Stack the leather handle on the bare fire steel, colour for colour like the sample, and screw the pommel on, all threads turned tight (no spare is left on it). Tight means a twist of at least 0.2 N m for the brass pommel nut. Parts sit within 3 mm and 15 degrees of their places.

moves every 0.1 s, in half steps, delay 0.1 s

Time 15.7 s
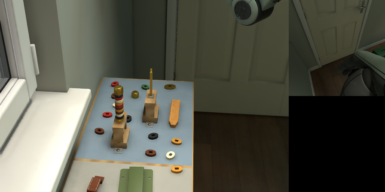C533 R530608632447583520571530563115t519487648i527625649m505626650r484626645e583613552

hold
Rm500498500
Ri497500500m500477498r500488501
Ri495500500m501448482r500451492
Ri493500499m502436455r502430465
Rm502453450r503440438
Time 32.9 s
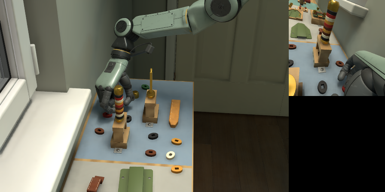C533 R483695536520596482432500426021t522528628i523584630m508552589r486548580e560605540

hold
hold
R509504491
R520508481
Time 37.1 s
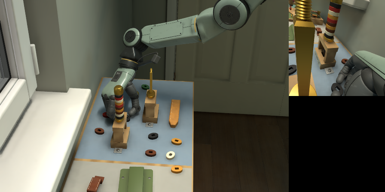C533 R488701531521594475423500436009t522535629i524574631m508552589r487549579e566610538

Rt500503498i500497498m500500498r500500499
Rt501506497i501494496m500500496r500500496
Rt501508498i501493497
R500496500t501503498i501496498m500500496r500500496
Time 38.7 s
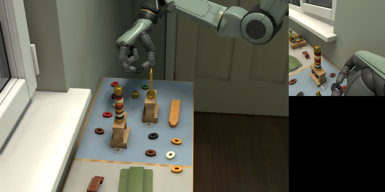C533 R499661541517590459407500463009t522536629i524574631m508554576r486551568e586620534

R539464505517508506500
R524480499514504502500
R510494499508502501500
R500500500
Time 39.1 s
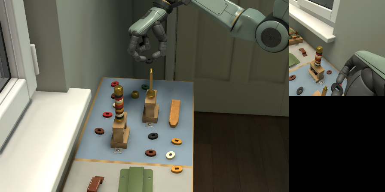C533 R506654542511594469405500468009t522536629i524574631m508554576r486551568e596624529

Rt501504498i501494498m500500499
Rt501501499i501497499
R502500498m500500501
R504500487r500500501
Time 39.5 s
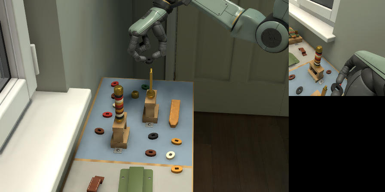C533 R506654542511594469405500468009t523536629i524574631m508554575r486551568e596624529

R506500473500500502500t500504498i501495498
R506504469
R506508473498500502500
R504510483
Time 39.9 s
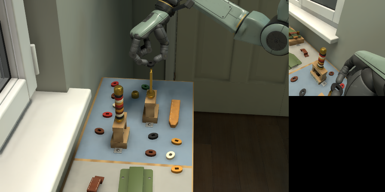C533 R507655537510595469405499468009t523536629i524574631m508554577r486551569e599625526

R501512496
R500516500
R500518500
R500520500
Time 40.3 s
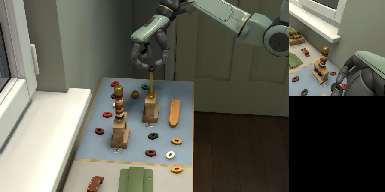C533 R507658535509594468405498468009t523536629i524574631m508554577r486551569e601625525

R500526500
R500540500
R500552500
R502562500
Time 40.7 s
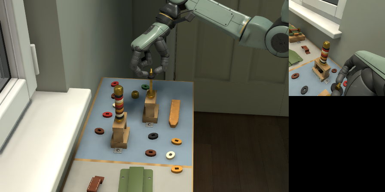C533 R507665535509594468405499468009t523536629i524574631m508554577r486551569e602625524

R502566500i500494497
R500552500t500505498i500493497
R500530500i501494498r500500499
R500514500t500502499i501498499r500500499
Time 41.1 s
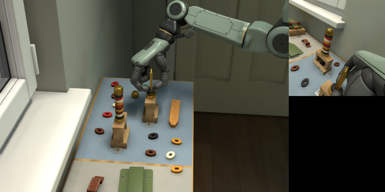C533 R507678535509594468405499468009t522536629i524574631m508554577r486551569e603626524

Rt501500500i501500500r500500501
Rt500499500i500501500r500500501
R500500500t500498500i500502500
hold
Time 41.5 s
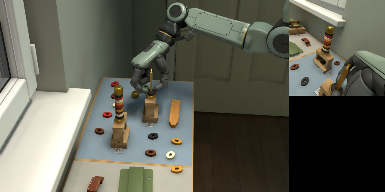C533 R507679535509594468405498468010t522535629i524575631m508554577r486551569e603626523

Rt500496500i499505500m500499505r500498504
Ri499506500m500499508r500498507
Rt500498500m500498509r500498508
Ri499502499m500500507r500499506
Rr500499504
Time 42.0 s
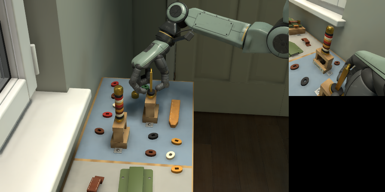C533 R507679535509594468405498468016t522531629i523581631m508552584r487549575e603626523

Rm500500503
hold
Rm500500501
hold
Ri500501500
R496494515
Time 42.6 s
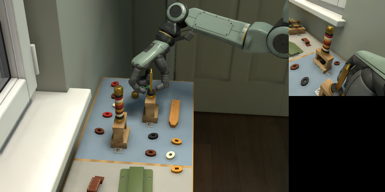C533 R507679535509594468405498468017t522531629i523581630m508552589r487548579e603626523

R488488532498502500500
R481470541492510497500
R477450539483518494500
R473426526477528495500
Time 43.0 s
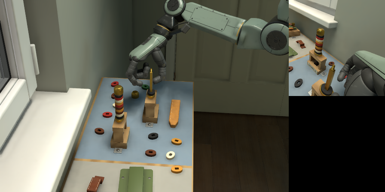C533 R504674542508593463404498474017t522531629i523582630m508552589r487548579e600625527

R475408506475534495500
R479412481479536497500
R488430459484538498500
R497460436494538499500
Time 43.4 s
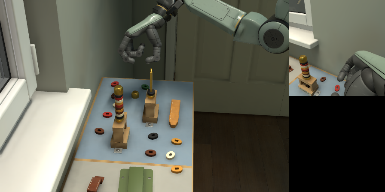C533 R499655541499585447400499500017t522531629i523582630m508552589r487548579e598624528

R507490418506536497500
R515512415514530496500
R518526423516524498500
R518532429518520496500
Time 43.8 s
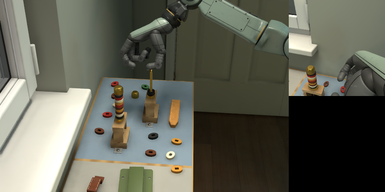C533 R500654524488588454403500525017t522531629i523582630m508552589r487548579e612627517

R519536435517518494500
R522540438515518494500
R522542440515516494500
R524544442517514494500
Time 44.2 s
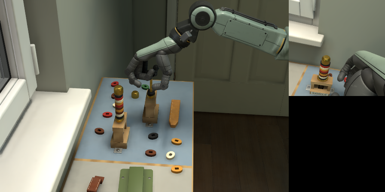C533 R505663510487594467408501538017t522531629i523582630m508552589r487548579e625627514

R529550446517516494500
R533554445517516492500
R541564448517516490500
R554578454515516490500
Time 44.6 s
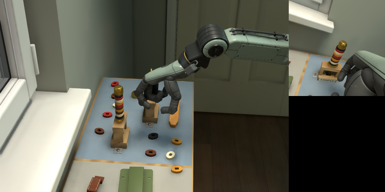C533 R511674499489598482413499549017t522531629i523582630m508552589r487548579e629626517

R560582466511516490500
R556574480507512493500
R541558492503508495500
R524540497502506498500
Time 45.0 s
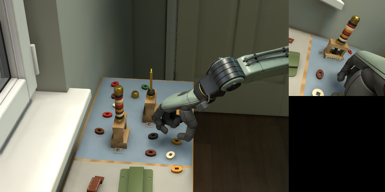C533 R524691493493599491419500558017t522531629i523582630m508552589r487548579e631626521

R510524499
hold
R500502500
hold
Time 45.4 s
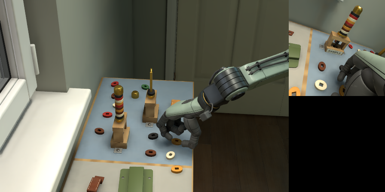C533 R526695492494599492420500560017t522531629i523582630m508552589r487548579e631626522

hold
R492502489498502500500
R483508478
R478516471500504500500
R478522469500506500500t500502500i500498500
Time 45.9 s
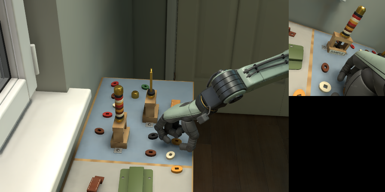C533 R524697489493599491421500561017t522531629i523582630m508552589r487548579e629626521

R485522480t500505500i501495500
R493518493500502500500
R498510498i501495500
Ri500495500
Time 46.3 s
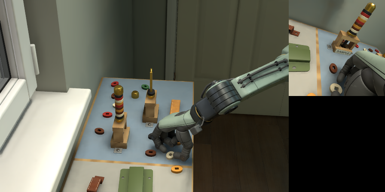C533 R521701486493599492422500563011t522535629i524578630m508552589r487548579e623627518

Rt500501500i500495500
Rt500502500i500495500
Rt500499500i500499500
Rt500502498i500497498m500500499r500500499
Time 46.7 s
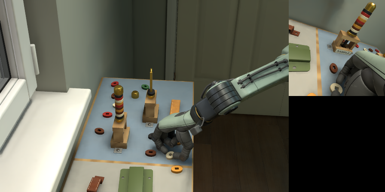C533 R521701485493599492422500563008t522536629i524574631m508552589r487548579e623627518

Rt500505497i501495497m500500496r500500497
Rr500500496
R500498500t500507497i501493497m500500496
R497484505496498503500t501508497i502492497m500500496r500500497
